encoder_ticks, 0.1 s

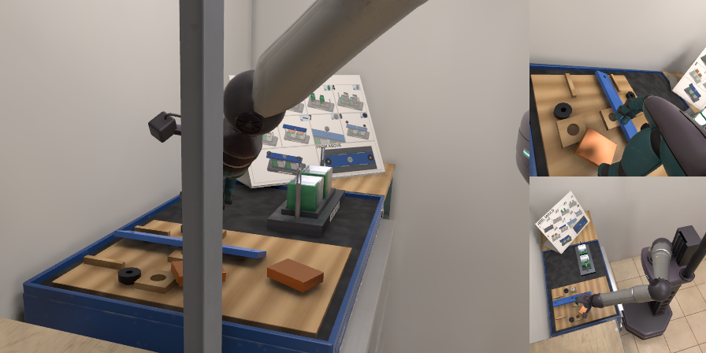R joints -63 70 -53 98 25 18 66, 576 121 93, 10 0 -100, 68 -73 7, 68, tips 15 5 124, 24 88 125, 7 89 126, -10 40 66, -21 39 60. Torso joints 931. Base. Camera 253 762 357, 32 -91 -25, -94 -34 3
1332,2842,1450,3167,2336,2254,2797,68,15,5,124,24,88,125,7,89,126,-10,40,66,-21,39,60,931,0,0,2048

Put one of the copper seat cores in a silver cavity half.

1334,2876,1462,3155,2348,2241,2815,67,15,5,124,24,88,125,7,88,126,-10,41,65,-21,39,60,931,0,0,2048
